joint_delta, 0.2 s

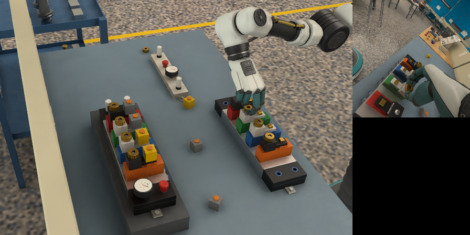R joints 60 17 55 48 -107 -73, 605 -288 115, 0 0 -100, 24 97 0, 17, tips 15 30 124, 24 62 125, 6 63 125, -9 41 58, -21 40 53. Torso joints 354. Base. Camera 1391 294 858, -51 -57 -64, -76 65 3

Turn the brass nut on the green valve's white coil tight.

R410513662490560706485t501513496i499493498m500494498r500500499l500501499 B500500500
